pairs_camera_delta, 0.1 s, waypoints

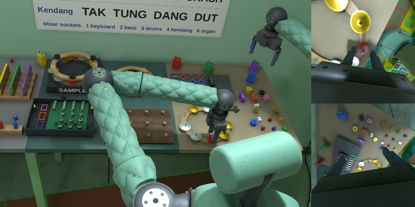R 496 -216 1653, -10 73 67, 66 55 -51, 110. L 252 139 1564, -10 73 67, 17 68 -72, 44. Base. Camera 1166, 10 -74 -67

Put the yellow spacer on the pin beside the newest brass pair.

R: position x=+7 y=+37 z=+97 rotation rx=-0.3 ry=+0.6 rz=+0.2 grip=-36 | L: position x=-3 y=-65 z=-46 rotation rx=+0.0 ry=+0.0 rz=+0.0 | base forward=+0 left=+0 turn_left=+0.0
